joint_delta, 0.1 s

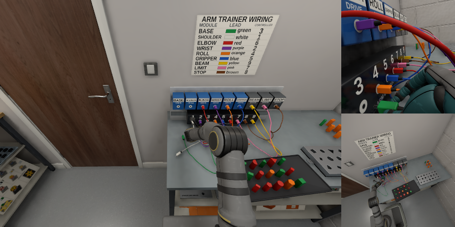R joints 4 48 13 94 72 -61 16, 640 -91 63, 81 -19 -56, -11 -98 18, 3, tips 13 28 104, 14 49 105, 6 37 55. Torso joints 533. Base. Camera 25 158 666, 77 -1 -63, -1 -100 0

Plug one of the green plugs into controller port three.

R510503502488499526491497t500506498i501494498m500500500 B500500500
